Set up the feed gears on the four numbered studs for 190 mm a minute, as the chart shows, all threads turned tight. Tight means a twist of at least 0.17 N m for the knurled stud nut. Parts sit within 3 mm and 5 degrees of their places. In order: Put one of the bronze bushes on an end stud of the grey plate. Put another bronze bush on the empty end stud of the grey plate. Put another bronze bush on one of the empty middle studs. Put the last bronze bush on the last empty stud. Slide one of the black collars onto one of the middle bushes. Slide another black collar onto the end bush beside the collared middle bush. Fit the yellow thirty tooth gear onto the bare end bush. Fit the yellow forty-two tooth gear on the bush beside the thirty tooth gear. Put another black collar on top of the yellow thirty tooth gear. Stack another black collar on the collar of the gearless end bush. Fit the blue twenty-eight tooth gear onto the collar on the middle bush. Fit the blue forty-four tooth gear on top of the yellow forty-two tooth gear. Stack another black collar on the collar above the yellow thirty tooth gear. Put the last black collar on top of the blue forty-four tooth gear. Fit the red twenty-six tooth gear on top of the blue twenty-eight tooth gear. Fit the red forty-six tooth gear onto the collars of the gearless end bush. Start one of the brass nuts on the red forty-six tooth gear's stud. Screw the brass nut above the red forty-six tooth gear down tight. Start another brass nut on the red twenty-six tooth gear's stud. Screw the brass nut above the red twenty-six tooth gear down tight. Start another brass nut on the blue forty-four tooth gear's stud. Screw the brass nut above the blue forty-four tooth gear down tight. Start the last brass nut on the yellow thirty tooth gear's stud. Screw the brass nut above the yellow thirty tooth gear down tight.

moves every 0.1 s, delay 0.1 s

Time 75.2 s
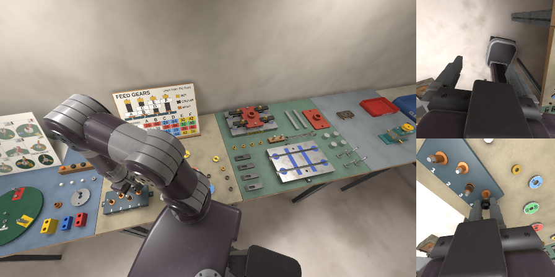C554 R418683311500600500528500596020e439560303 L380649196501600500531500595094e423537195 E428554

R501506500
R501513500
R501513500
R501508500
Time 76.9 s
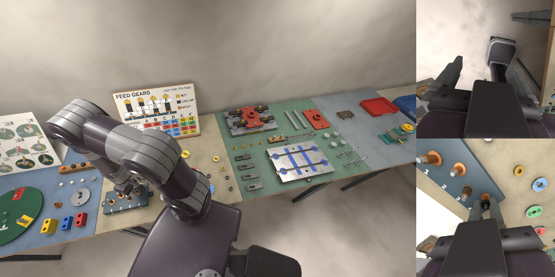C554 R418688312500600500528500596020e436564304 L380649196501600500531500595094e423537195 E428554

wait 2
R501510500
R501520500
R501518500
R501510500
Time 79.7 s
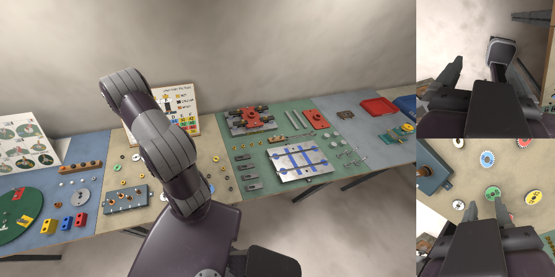C554 R448682337499600500527500596039e458557323 L379649196501600500531499595094e423537195 E428554

R550506526500500499503
R551506524
R553507522501499500504e539508514 Le499500500
R554507520
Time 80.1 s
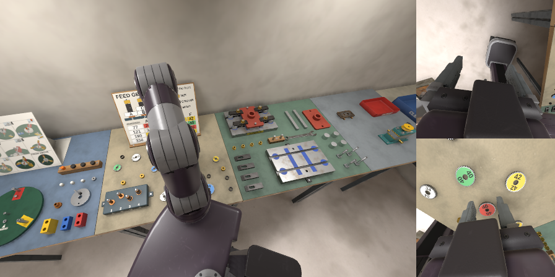C554 R466684346500600499527501596046e472560333 L379649196501600500531499595094e423537195 E428554

R554508517501499499500
R554509515
R555509513
R555509511
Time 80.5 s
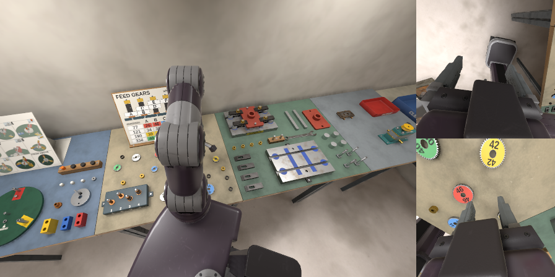C554 R490688355499600500525501597050e489564338 L379649196501600500531499595094e423537195 E428554

R550510508500499499503
R540510505
R526508503
R512503501
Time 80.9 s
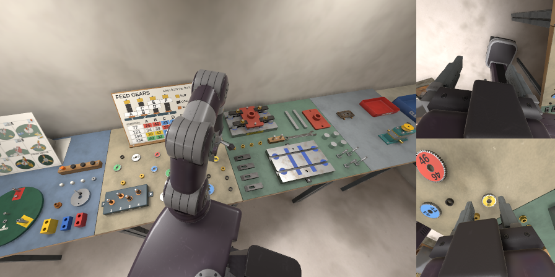C554 R510693359499600499525501597053e503569339 L379649196501600500531500595094e422537194 E428554

hold
hold
hold
hold
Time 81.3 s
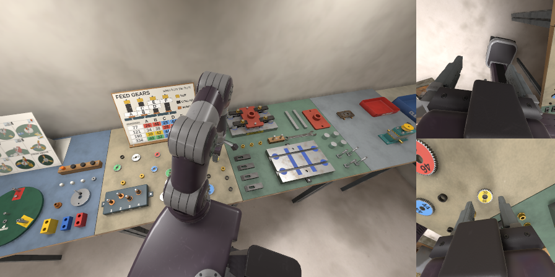C554 R513694359500600500525500597053e506570340 L379649196501600500531500595094e423537195 E428554

hold
R500515498501499500500
R500529498
R500526499
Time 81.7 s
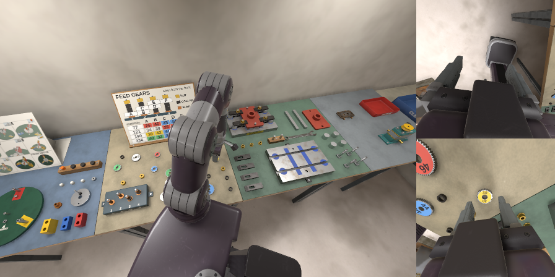C554 R513696359500600500524500597053e506572341 L379649196501600500531500595094e423537195 E428554

R500515500
hold
hold
R500499498
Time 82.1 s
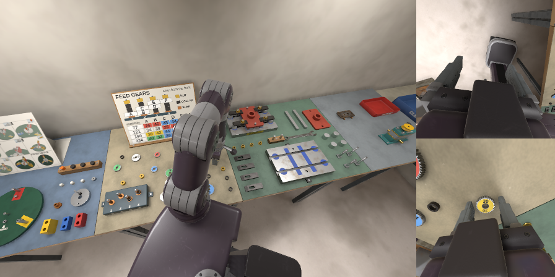C554 R513704359500600500524500597053e507579343 L379649196501600500531500595094e422537194 E428554

R500500499500500500460
R500500499500500500460
R500499500500500500460
R500499499500500500490
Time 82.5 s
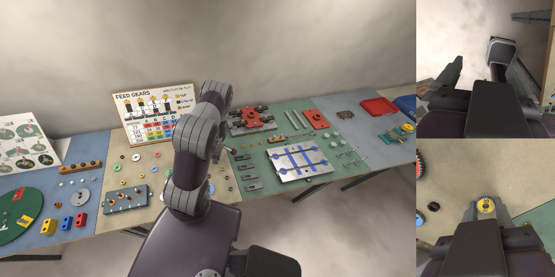C554 R513704359500600500524500597036e507579344 L379649196501600500531500595094e423537195 E428554

R500499499500500500490
R500499499500500500490
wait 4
R495489497
R487478495
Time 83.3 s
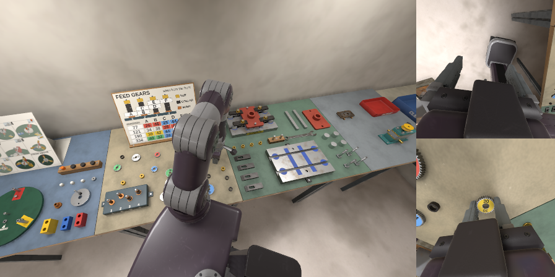C554 R513704359500600500524500597036e507579344 L379649196501600500531500595094e423537195 E428554

R472472490
R459472485
R452476482
R449480481
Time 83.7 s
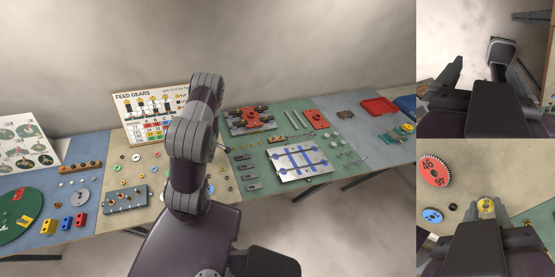C554 R502694355501600501524499597036e498569340 L379649196501600500531500595094e422537195 E428554

R448484480499499501500
R448486479
R449488478
R449489478e459491480
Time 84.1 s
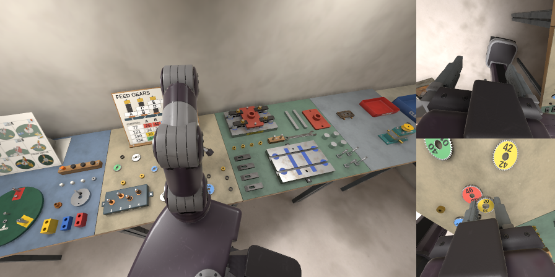C554 R481687348500600500523499597036e482561335 L379649196501600500531500595094e423537195 E428554

R448490477e461493475
R448491476e462494473
R448492476e464495473
R448493475e467497473
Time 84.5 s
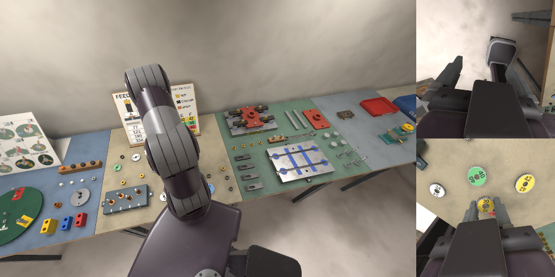C554 R460683339500600500523500597036e465558327 L379649196501600500531500595094e423537195 E428554

R448493474
R449494473
R450495472
R450496471
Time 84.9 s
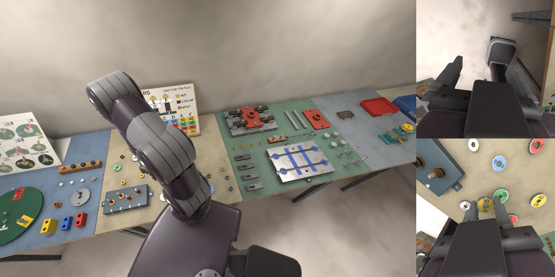C554 R438681329501600501523499597036e451557316 L379649196501600500531500595094e423537195 E428554

R450497471
R450498471
R451499470
R452500469
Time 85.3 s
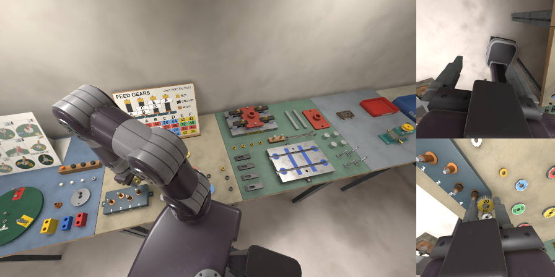C554 R417680318501600501523499597036e440558306 L379649196501600500531500595094e423537195 E428554

R452502468499499501500
R454504469
R462507474
R473509481
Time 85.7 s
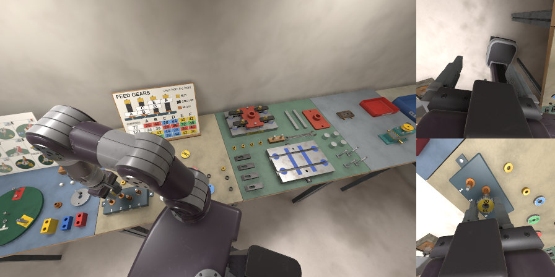C554 R397681305501600501522499598036e431563297 L380649196501600500531500595094e423537195 E428554

R486507490
hold
hold
hold
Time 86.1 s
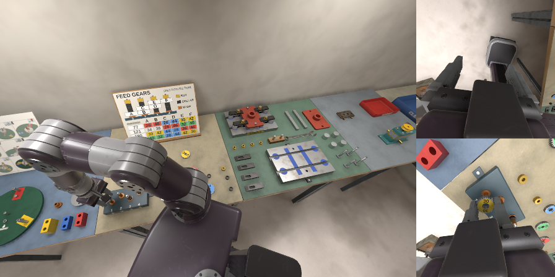C554 R390684300500600500522500598036e427568294 L380649196501600500531500595094e424537195 E428554

hold
hold
hold
R501499501
hold
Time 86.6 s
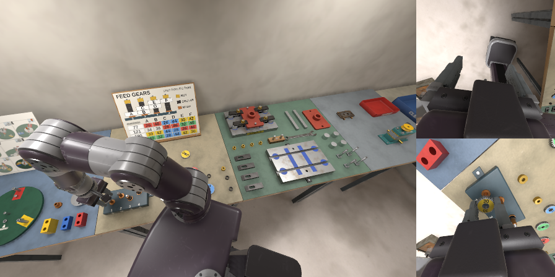C554 R390684300500600500522500598036e426568294 L380649196501600500531500595094e424537195 E428554

hold
hold
R501505500
R501511500
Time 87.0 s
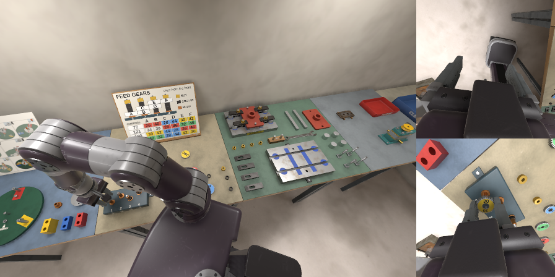C554 R390684301500600500522500598036e426568294 L380649196501600500531500595094e423537195 E428554

R501512500
R501508500
hold
R502501500
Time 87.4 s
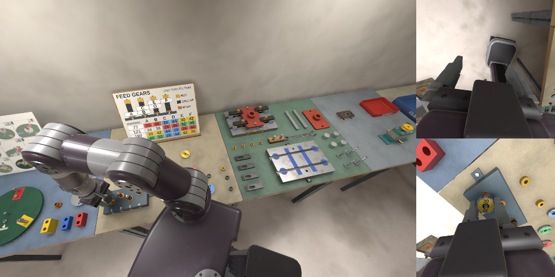C554 R390688301500600500522500598036e425571294 L380649196501600500531500595094e424537195 E428554

hold
hold
R501510500
R501519500
R500517500
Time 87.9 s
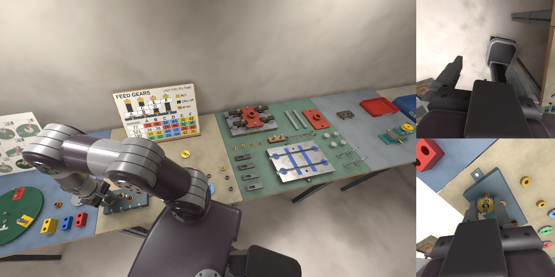C554 R390690301500600500522500598036e424572295 L380649196501600500531500595094e423537195 E428554

R500509500
hold
hold
hold
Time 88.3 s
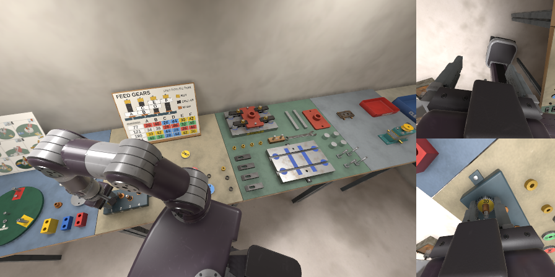C554 R390695301500600500522500598036e422577295 L380649196501600500531500595094e424537195 E428554

hold
R501500500500500500510
R501500500500500500509
hold
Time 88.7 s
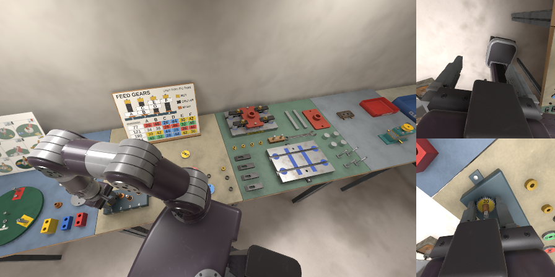C554 R390695301500600500522500598046e422577295 L380649196501600500531500595094e423537195 E428554

hold
R500486500
R500464500
R508457508
